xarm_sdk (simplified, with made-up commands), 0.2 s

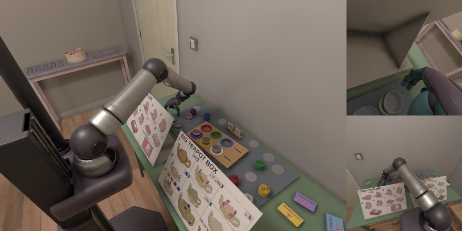R 536 328 78, 0 0 -100, -59 81 0, 59, tips 15 10 124, 24 84 125, 6 84 125, -10 40 66, -22 39 60. Base. Camera 113 -509 816, 36 70 -62, 86 -50 -7
arm.set_servo_cartesian([535.9, 327.7, 78.5, 180.0, 0.0, -143.8])
arm.set_gripper_position(526)
arm.move_thumb(14.7, 9.7, 124.4)
arm.move_index(23.6, 84.3, 125.3)
arm.move_middle(5.9, 84.0, 124.9)
arm.move_ring(-10.0, 40.3, 65.7)
arm.move_little(-21.7, 38.8, 59.9)
base.move(0.0, 0.0, 0.0)

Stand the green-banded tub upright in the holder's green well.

arm.set_servo_cartesian([534.9, 327.6, 65.1, 180.0, 0.0, -143.8])
arm.set_gripper_position(525)
arm.move_thumb(14.8, 9.4, 124.4)
arm.move_index(23.6, 84.5, 125.3)
arm.move_middle(5.9, 84.2, 125.0)
arm.move_ring(-10.0, 40.3, 65.3)
arm.move_little(-21.4, 38.8, 59.9)
base.move(-0.1, 0.0, 0.0)
